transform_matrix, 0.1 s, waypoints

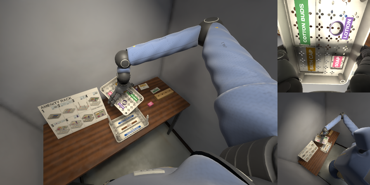R 703 -45 263, 32 10 -94, -53 84 -9, 152, tips 0 -115 160, 15 113 163, -15 114 163. Base. Head -15 47. Camera 135 -27 877, 66 -18 -73, -27 -96 0
matrix: -0.785 -0.530 0.321 0.703 -0.528 0.843 0.100 -0.045 -0.324 -0.091 -0.942 0.263; gripper: 0.152; thumb: 0.000 -0.115 0.160; index: 0.015 0.113 0.163; middle: -0.015 0.114 0.163
base: 0.000 0.000 0.000
head: -0.269 0.813

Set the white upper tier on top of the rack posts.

matrix: -0.532 -0.798 0.282 0.661 -0.812 0.575 0.096 -0.037 -0.239 -0.178 -0.954 0.260; thumb: 0.000 -0.099 0.170; index: 0.015 0.100 0.171; middle: -0.015 0.102 0.170
base: 0.000 0.000 -0.001
head: -0.268 0.814
